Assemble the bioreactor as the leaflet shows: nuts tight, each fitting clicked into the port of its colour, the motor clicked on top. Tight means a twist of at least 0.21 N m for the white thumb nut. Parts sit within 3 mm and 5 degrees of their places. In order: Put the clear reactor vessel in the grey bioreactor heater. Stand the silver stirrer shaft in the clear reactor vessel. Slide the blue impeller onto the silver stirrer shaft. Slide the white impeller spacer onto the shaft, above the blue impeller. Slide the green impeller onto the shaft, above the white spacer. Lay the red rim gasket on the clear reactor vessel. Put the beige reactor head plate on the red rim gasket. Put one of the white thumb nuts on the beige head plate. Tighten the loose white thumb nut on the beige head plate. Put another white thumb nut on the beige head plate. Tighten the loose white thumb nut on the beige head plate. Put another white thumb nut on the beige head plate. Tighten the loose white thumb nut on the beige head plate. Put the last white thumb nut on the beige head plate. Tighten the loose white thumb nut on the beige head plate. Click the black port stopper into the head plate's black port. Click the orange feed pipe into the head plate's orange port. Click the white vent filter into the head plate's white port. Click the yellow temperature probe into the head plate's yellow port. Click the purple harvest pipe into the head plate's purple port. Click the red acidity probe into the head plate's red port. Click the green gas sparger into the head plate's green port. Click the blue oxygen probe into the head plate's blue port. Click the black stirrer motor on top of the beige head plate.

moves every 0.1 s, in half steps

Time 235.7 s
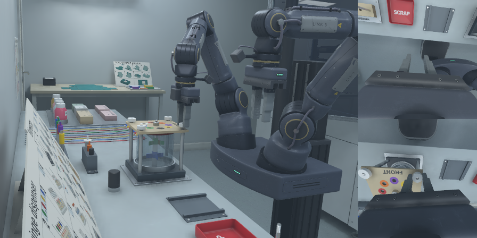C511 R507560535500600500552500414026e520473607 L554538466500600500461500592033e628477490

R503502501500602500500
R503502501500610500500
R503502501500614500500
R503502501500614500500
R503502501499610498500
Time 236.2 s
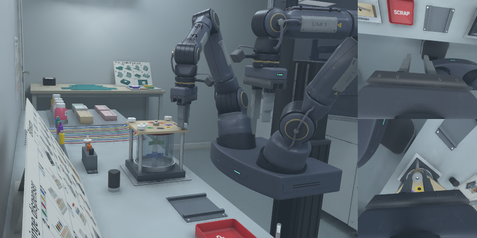C511 R507560535500600500459500409026e526471605 L554538466500600500461500592033e628477490

R503502501499608498500
R503502501500610500500
R503502501500612500500
R502502499500610500500e526494485
R502502499500612500500
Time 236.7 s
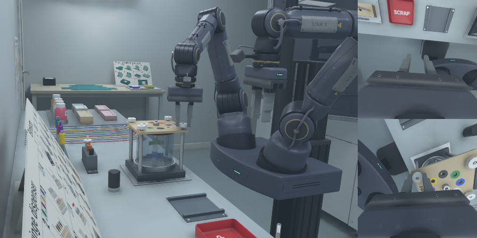C511 R507560535500600500401500487026e531469603 L554538466500600500461500592033e628477490

R500502500500614500500
R501502502499612498500
R501502502500612500500
R501502502500612500500
R501502502499610498500
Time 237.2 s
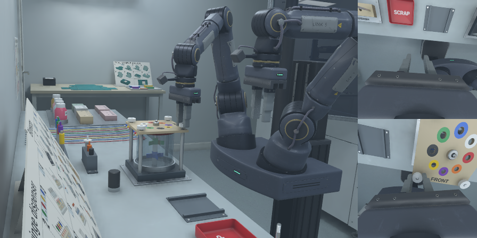C511 R507560535500600500439500579025e537468599 L554538466500600500461500592033e628477490

R503502501500612500500
R503502501500612500500e533496481
R503502501498610501500
R503502501500612500500
R503502501499610498500
